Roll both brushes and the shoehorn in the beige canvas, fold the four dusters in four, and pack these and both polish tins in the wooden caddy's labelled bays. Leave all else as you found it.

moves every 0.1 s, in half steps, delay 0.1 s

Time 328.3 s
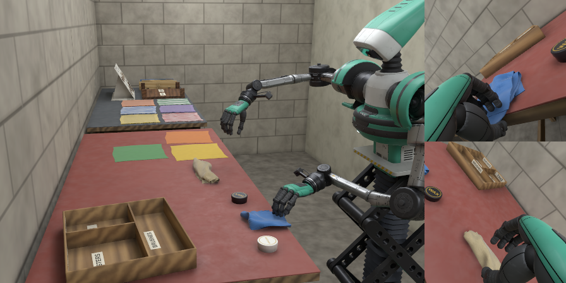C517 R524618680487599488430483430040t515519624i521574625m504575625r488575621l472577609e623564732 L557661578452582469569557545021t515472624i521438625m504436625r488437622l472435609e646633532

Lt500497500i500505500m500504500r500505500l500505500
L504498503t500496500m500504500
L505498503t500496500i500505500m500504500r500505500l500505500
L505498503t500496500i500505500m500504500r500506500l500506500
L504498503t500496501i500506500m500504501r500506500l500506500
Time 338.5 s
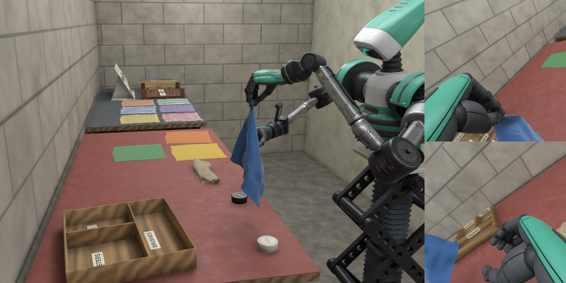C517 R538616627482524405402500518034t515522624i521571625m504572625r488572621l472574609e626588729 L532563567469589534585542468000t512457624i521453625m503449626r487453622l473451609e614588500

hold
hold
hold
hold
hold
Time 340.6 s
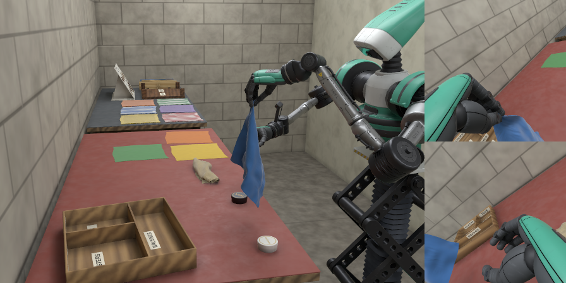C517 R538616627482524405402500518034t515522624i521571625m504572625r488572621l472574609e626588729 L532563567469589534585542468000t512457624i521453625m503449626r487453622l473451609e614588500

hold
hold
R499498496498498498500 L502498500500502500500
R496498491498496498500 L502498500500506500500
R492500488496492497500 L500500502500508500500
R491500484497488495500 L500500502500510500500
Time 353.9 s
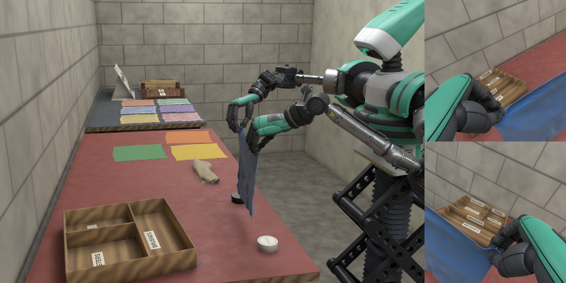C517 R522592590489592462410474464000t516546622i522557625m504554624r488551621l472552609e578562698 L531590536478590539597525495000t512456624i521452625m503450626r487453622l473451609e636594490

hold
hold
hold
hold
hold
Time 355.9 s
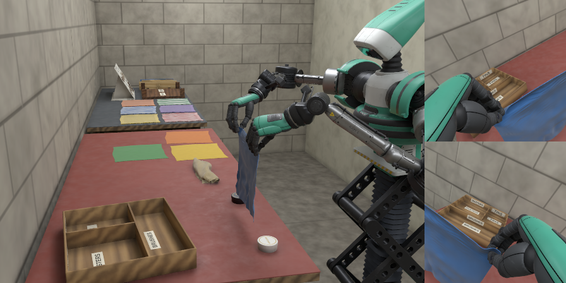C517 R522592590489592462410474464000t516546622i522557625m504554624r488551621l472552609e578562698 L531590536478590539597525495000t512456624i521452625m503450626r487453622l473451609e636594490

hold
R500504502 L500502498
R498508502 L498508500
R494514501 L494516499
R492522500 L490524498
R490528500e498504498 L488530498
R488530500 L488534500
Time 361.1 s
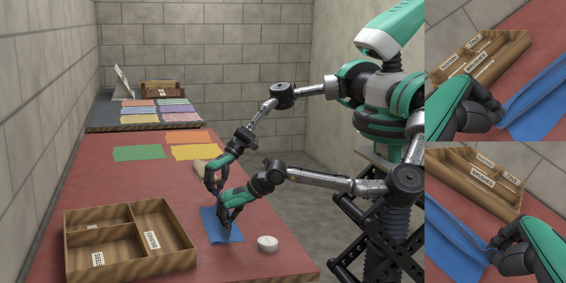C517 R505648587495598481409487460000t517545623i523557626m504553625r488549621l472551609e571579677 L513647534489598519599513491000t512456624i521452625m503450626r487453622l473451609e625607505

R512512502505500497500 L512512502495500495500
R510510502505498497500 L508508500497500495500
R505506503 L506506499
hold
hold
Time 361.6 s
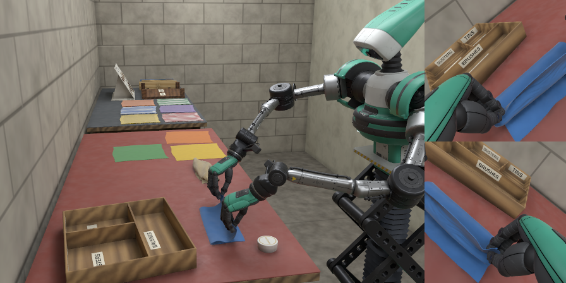C517 R507650588498599484409491459000t517545623i523557626m504553625r488549621l472551609e571579676 L516650534492598516599509491000t512456624i521452625m503450626r487453622l473451609e626608504

hold
R496494501 L498494500
R492488498 L494488499
R488480498 L488480498
R482474496 L484474499
R476470497 L480470500
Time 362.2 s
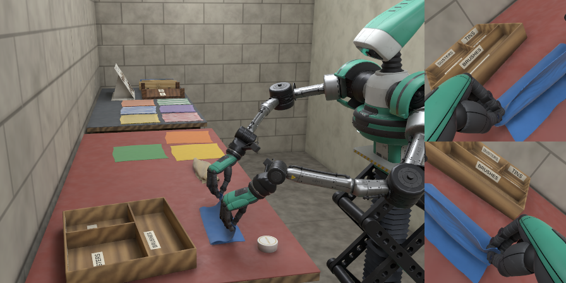C517 R506647587498599484409492459000t517545623i523557626m504553625r488549621l472551609e571577675 L514647534492598516599509491000t512456624i521452625m503450626r487453622l473451609e624607505

R475468495 L476468499
R475470495 L476472499
R475474495e495484483 L474476499
R471480494497500504500e495488483 L472480498500500502500
R469484494497502505500 L468484496501500506500
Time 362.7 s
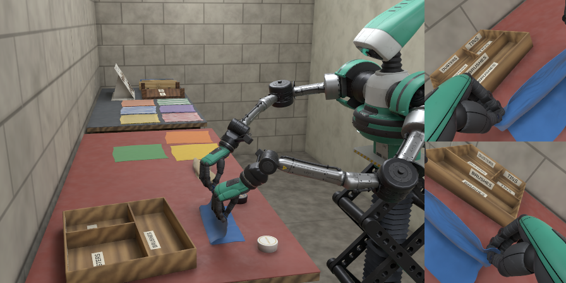C517 R498640586498599484409491459000t517545623i523557626m504553625r488549621l472551609e570574671 L507640534492598516599509491000t512456624i521452625m503450626r487453622l473451609e617603508

R464488495496502507500 L462486494502500509500
R458486494496500507500 L459484492502500509500
R458488494494500507500 L461488492500500508500
R462488494494502507500 L463490492500498508500
R474494497496502507500 L473494494500498508500
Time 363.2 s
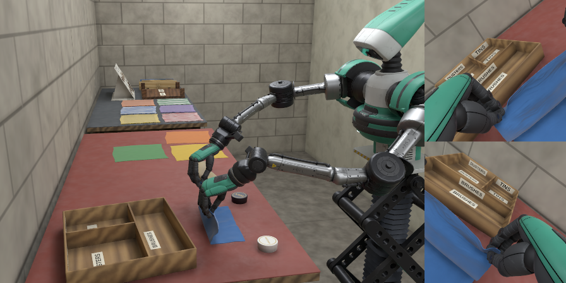C517 R488637584492598480410484460000t517545623i523557626m504553625r488549621l472551609e569575665 L496637532486597518598516491000t512456624i521452625m503450626r487453622l473451609e610601513

R484496499496500507500 L482496496501500506500
R494500501 L495500497
R502506500500502500500 L504504501498500500500
R510514502503502496500 L512514502497498495500
R516520503505500497500 L516520503497498495500
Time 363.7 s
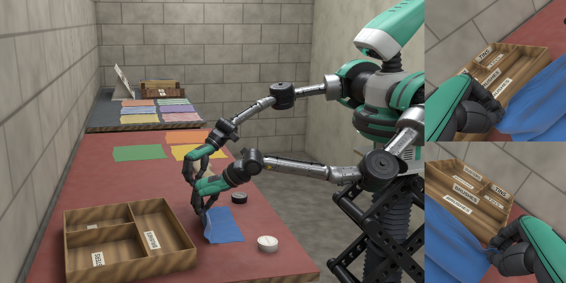C517 R485637584489597478410481461000t517545623i523557626m504553625r488549621l472551609e569576664 L494637532483597517598519491000t512456624i521452625m503450626r487453622l473451609e610601514

R520524504505500497500 L520524502497500495500
R522526502503500496500 L522526502497500495500
R522526504503500496500 L522526504497500495500
R522524504503500495500e501500506 L522526504497500495500
R520522504503500495500 L522522504497500493500
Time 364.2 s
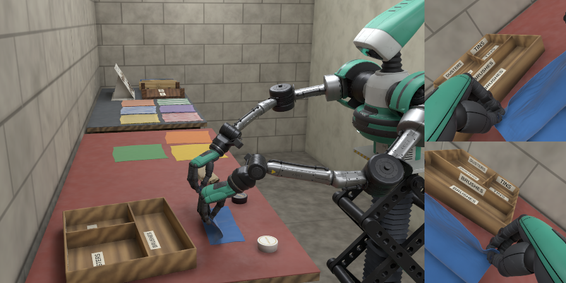C517 R491644585492598482409485461000t517545623i523557626m504553625r488549621l472551609e570578666 L499644533487598515599514491000t512456624i521452625m503450626r487453622l473451609e613604512

R520520502506500493500 L522522502496500491500
R524522505508500491500 L522520502496500491500
R524520503506498493500 L524520505496502491500
R524520505506498493500 L525520505496502491500
R524520505506498493500 L527520506496500491500
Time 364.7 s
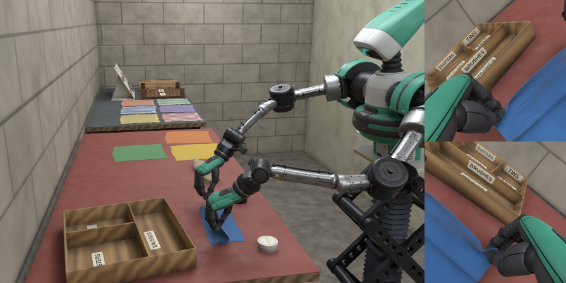C517 R497650586499599486409493460000t517545623i523557626m504553625r488549621l472551609e570579667 L506650534495599511599506490000t512456624i521452625m503450626r487453622l473451609e616606511

R524516505506500493500 L525518505496500491500
R522514504506500493500 L524514503496502491500
R522512504 L522512502
R524512505502500498500 L522510504
R524510505 L524510505
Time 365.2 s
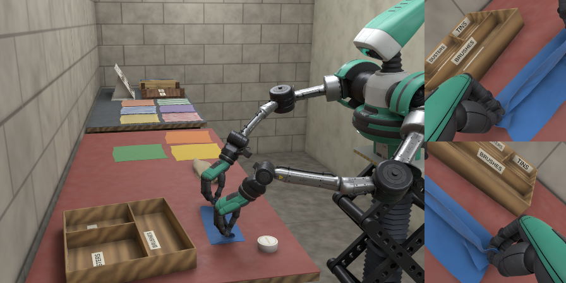C517 R503655587504599490409499459000t517545623i523557626m504553625r488549621l472551609e570580668 L512655535501600508599500490000t512456624i521452625m503450626r487453622l473451609e619607509

R522510504 L524510503e519502486
R520508504 L522508502
R518506504e500494508 L520506502
R514506503 L514506501
R508502502 L508502502
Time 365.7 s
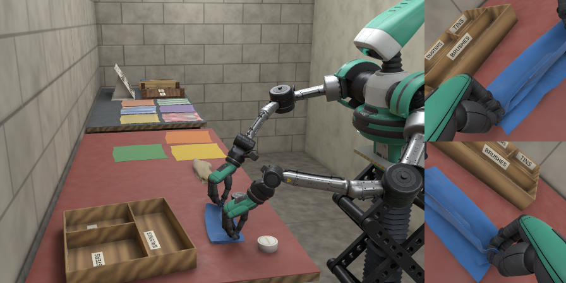C517 R509657588504599491409500459000t517546623i523557626m504553625r488549621l472551609e571580671 L518657536501600509599500490000t512456624i521452625m503450626r487453622l473451609e624608507

R505504503 L504502501
hold
hold
hold
R498492500 L500492498
R498484500 L498486500
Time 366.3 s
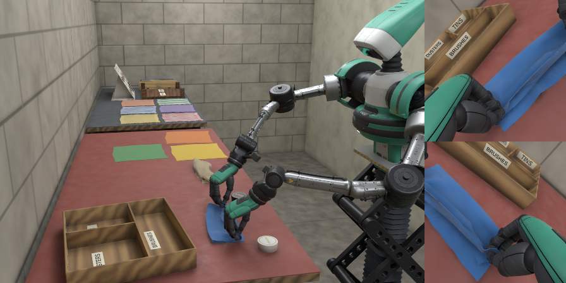C517 R509657588504599491409500459000t517546623i523557626m504553625r488549621l472551609e571580672 L519657536501600509599500490000t512456624i521452625m503450626r487453622l473451609e624608506

R496474499498500502500 L494474499502498502500
R494466501496500501500 L492464498503498505500
R492454498495502503500 L490456498503498505500
R492446498495502503500 L490448498504498503500
R490444498495502503500 L490442500505500505500
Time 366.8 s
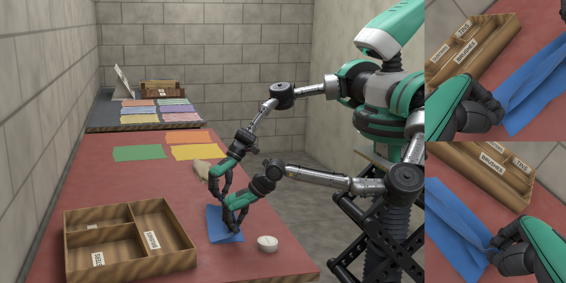C517 R508648587502599488408497460000t517546623i523557626m504553625r488549621l472551609e570576674 L517648536498599511600503491000t512456624i521452625m503450626r487453622l473451609e623606505

R490442498493500503500e498472512 L490442500505500505500
R492440498493500503500 L490442498505498505500
R494440499495502503500 L492440498505498505500
R496446499495502503500 L496446499505498505500
R498450500493502505500 L498448500505498505500
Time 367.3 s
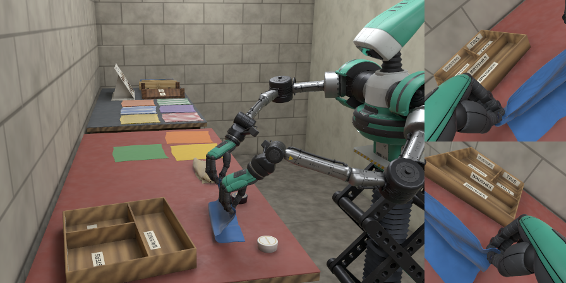C517 R505633587499598482408492462000t517546623i523557626m504553625r488549621l472551609e570570678 L514633535493599515599508493000t512456624i521452625m503450626r487453622l473451609e622603503

R502452502 L502452500505498505500
R506452501496500501500 L504454501505500505500
R510450502495500503500 L510452502504500503500
R514452503495500503500e504476519 L514450503504500503500
R516452503496500501500 L516450503504500503500
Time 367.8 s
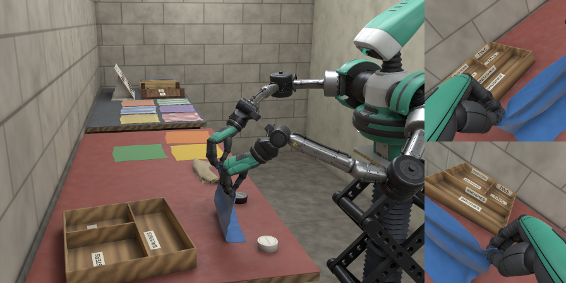C517 R506619587496597478408487463000t517545623i523557626m504553625r488549621l472551609e571565683 L515619536489597520599512494000t512456624i521452625m503450626r487453622l473451609e623600501

R518454504496500501500 L518454502504500503500
R518458504494500501500 L516458503505500505500
R515464505494500501500 L514466503
R512474502496500501500 L512476502504500503500
R506484501497500504500 L508484502504500503500
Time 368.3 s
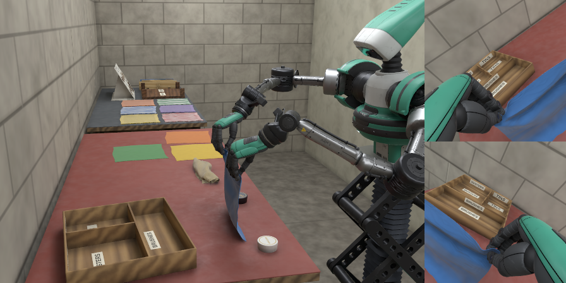C517 R511608588494596473408484464000t517545623i523556626m504553625r488549621l472551609e573562687 L519608536486596523599516495000t512456624i521452625m503450626r487453622l473451609e625598498

R500496500497500504500 L500496500503500505500
R496506499497500505500 L494506499501500506500
R490514498499500506500 L490514498499498506500e507502497
R484520497501500506500 L486520497499498506500
R480526496499502506500 L481524494498500508500
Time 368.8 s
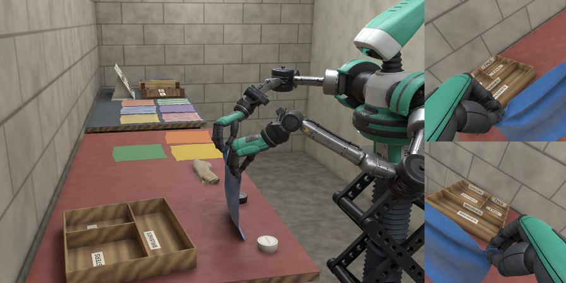C517 R509609587490595471409480464000t517545623i523556626m504553625r488549621l472551609e573564687 L518609536481595524598521496000t512456624i521452625m503450626r487453622l473451609e626599498

R476530495498502508500 L476530495499500506500
R472532496498500508500 L474532497499500506500
R472534496499500506500e495514485 L472534496499500506500
R472534496499500506500e495514483 L473534494499500506500
R473532494499500506500e495518483 L473532494498498508500
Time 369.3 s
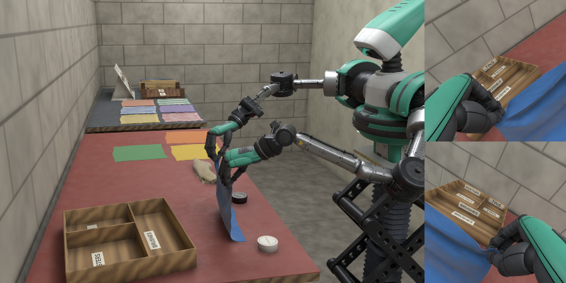C517 R502618586484594470410474465000t517545623i523556626m504553625r488549621l472551609e572568684 L511618535476594523596526495000t512456624i521452625m503450626r487453622l473451609e624602501

R475530495499502506500e497518483 L475528495498498508500
R476526497499502506500 L476528495499500506500
R476520497 L476522495
R478522496500500502500 L478522496
R476522497 L476520495
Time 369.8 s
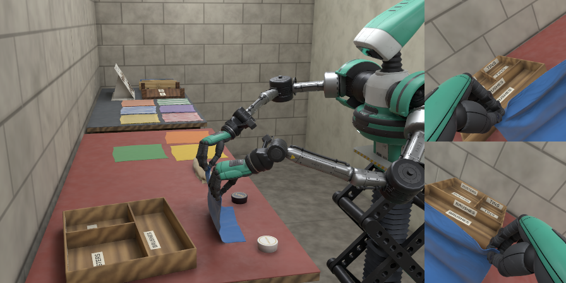C517 R495625585480593470411470465000t517545623i523556626m504553625r488549621l472551609e571573679 L503626534471593522595530495000t512456624i521452625m503450626r487453622l473451609e621604505

R474522497 L475520495
R474520497 L475520495
R475520495 L475520495
R474520497 L475520495
R476518495 L475518495
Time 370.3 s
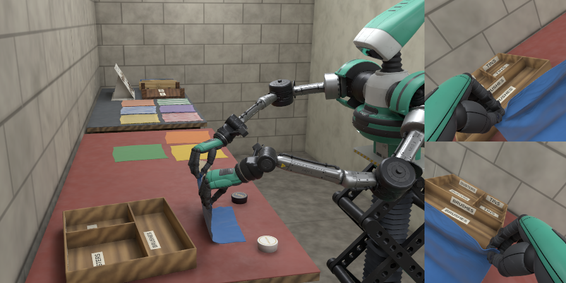C517 R488631584480593470411470465000t517545623i523556626m504553625r488549621l472551609e570575672 L496631533472593522595530495000t512456624i521452625m503450626r487453622l473451609e616604510

R478516496 L478518498
R480516498 L480516496
R482514496 L484512497
R486510499 L486510497
R490506498 L490506498
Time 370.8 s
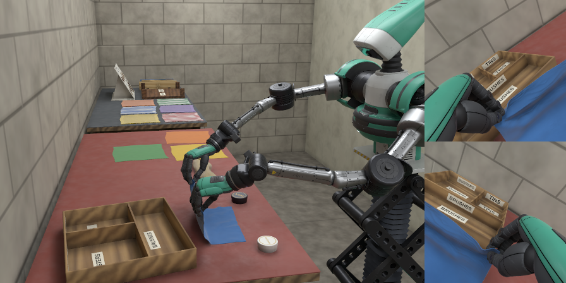C517 R482636583480593470411470465000t517545623i523556626m504553625r488549621l472551609e570577666 L491636532471593522595530495000t512456624i521452625m503450626r487453622l473451609e611603514

R494504499 L495504497
R498502500 L498502500
hold
hold
hold
hold
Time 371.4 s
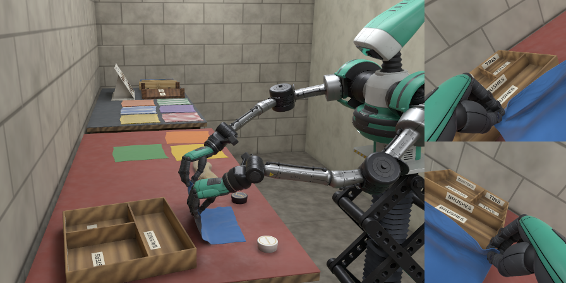C517 R481637583480593470411470465000t517545623i523556626m504553625r488549621l472551609e570578665 L489637532471593522595531495000t512456624i521452625m503450626r487453622l473451609e611602514

R504500501 L504502501
R508502502502500498500 L508504500498500498500
R514506501505500497500 L512506500499500496500
R520508502505500495500 L516508501497500493500
R524512503506500493500e498492508 L520512502498500491500
R524514503506500493500e498490508 L522512502498500491500
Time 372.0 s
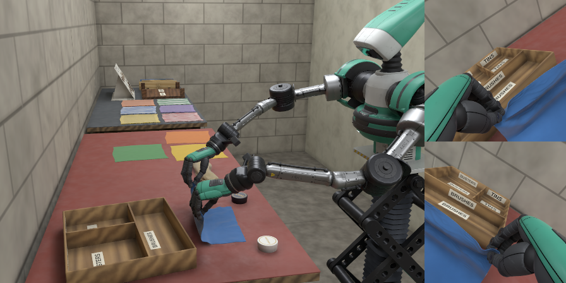C517 R485639583483595473410473464000t517545623i523557626m504553625r488549621l472551609e570577666 L493639532475595520596527495000t512456624i521452625m503450626r487453622l473451609e612603513

R524514503506498493500 L522514504497500493500
R524514503506498493500 L520516504497500493500
R522512504505500495500 L520514504498500491500
R522514502505500495500 L520512504498502491500
R522516504505500495500 L520514504497502493500
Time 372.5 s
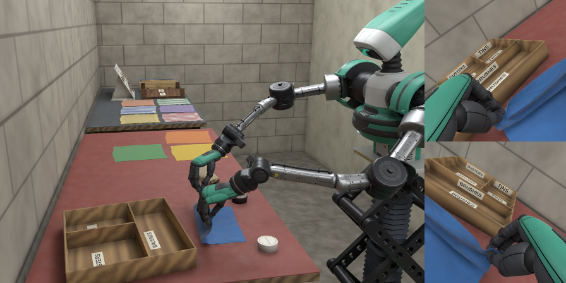C517 R491643584488597477409480463000t517545623i523557626m504553625r488549621l472551609e570577668 L498643533482597518598519494000t512456624i521452625m503450626r487453622l473451609e615605511

R522516502506498493500 L520518504497500493500
R520516504506498493500 L520518504497500493500
R520516502505500495500 L520516504497502493500
R520518504505500495500 L522516504497502493500
R520516504503500495500 L522516504497500493500
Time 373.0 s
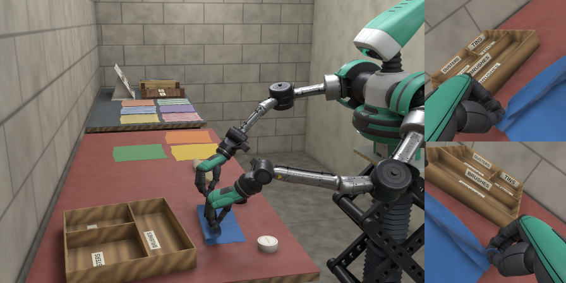C517 R497648585494598482409487461000t517546623i523557626m504553625r488549621l472551609e570578669 L504648534488598516599513492000t512456624i521452625m503450626r487453622l473451609e618606510

R520514504503498495500 L520516504497500493500
R520514502505498495500 L520514504497502493500
R520516502505500495500 L522514504497502493500
R522516502505500495500 L522514504497500493500
R520514504505498495500 L520514504495500493500
